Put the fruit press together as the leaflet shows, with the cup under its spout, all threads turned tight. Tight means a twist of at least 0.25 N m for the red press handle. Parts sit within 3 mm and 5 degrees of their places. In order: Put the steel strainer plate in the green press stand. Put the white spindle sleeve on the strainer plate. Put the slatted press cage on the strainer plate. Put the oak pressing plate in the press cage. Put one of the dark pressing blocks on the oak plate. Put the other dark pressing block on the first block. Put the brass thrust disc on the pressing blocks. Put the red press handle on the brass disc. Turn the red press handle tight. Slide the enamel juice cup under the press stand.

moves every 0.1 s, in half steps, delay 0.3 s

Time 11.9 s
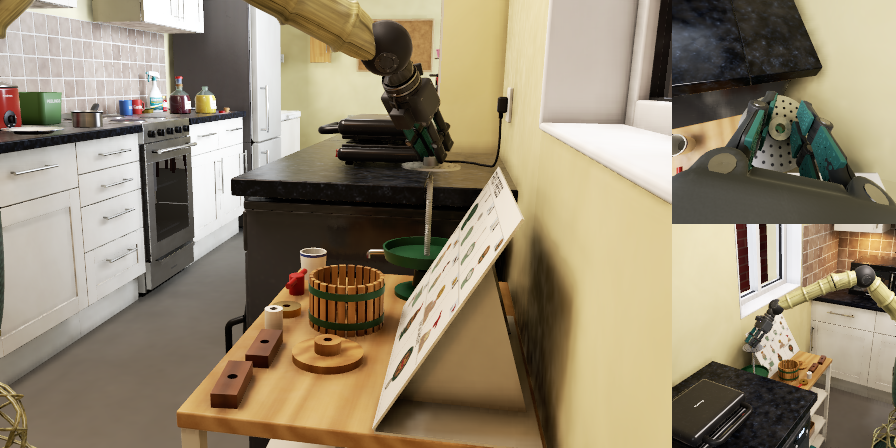C513 R548526540544573552577500436029e415443474

R500520500
R500518500
hold
R497502501
hold
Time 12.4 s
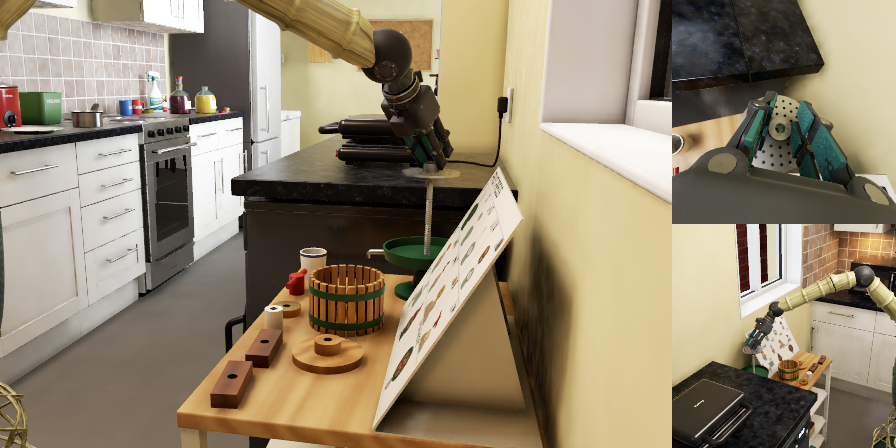C513 R548529540544573552577500436029e416443474

hold
R498516499
R498538499e517510488
R500560500e526518484
R500570500e530524484
R500574500e531528486
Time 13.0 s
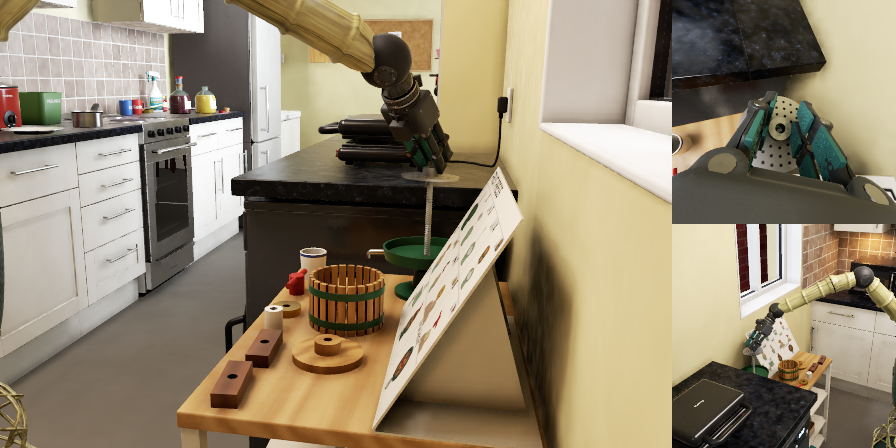C513 R548532540544573552577500436029e417444474

R500574500e531530486
R498576499e534532485
R498574499e532532485
R498562499e529530485
R498550499
